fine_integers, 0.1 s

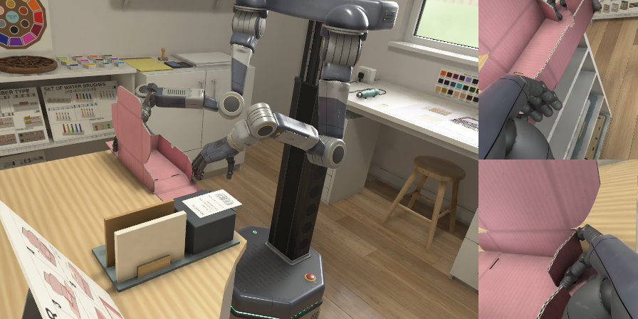R 541 -116 843, -4 82 -57, 100 6 2, 96, tips 12 -27 116, 20 132 106, 3 65 124, -10 33 67, -20 36 61. L 431 130 848, -15 -14 -98, -71 71 1, 64, tips 15 -7 124, 21 -87 125, 4 -87 125, -12 -87 122, -27 -89 109. Base. Camera 1049 942 1389, -59 -68 -43, -78 61 10
54149,-11557,84330,-15761,-16952,-8454,9600,1238,-2727,11614,2010,13175,10567,319,6474,12447,-955,3285,6676,-2024,3572,6089,43059,12963,84767,11296,-27173,1123,6433,1503,-726,12444,2099,-8666,12518,378,-8652,12519,-1230,-8673,12170,-2710,-8891,10895,0,0,0

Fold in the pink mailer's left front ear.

54108,-11395,83473,-15830,-16881,-8196,9600,1457,-2935,11552,2114,13002,10714,126,7064,12712,-971,3281,6690,-1960,3581,6068,45824,12757,84907,12270,-26853,1258,6407,1505,-737,12446,2101,-8647,12519,377,-8633,12516,-1243,-8703,12167,-2701,-8899,10891,5,1,-1
